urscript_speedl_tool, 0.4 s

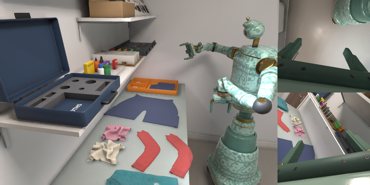R 377 305 1638, -80 5 -59, -31 -88 35, 110. L 575 646 1220, 1 100 0, 100 -1 -5, 110. Base. Camera 1606, 0 38 92, 100 0 0

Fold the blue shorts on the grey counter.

speedl(in_tool([-0.183, -0.217, 0.052, 0.59, -0.93, 0.40]), a=5) # right
rq_move(0) # right
speedl(in_tool([0.000, 0.000, 0.000, 0.00, 0.00, 0.00]), a=5) # left
rq_move(0) # left
set_base([0.000, 0.000, 0.000])
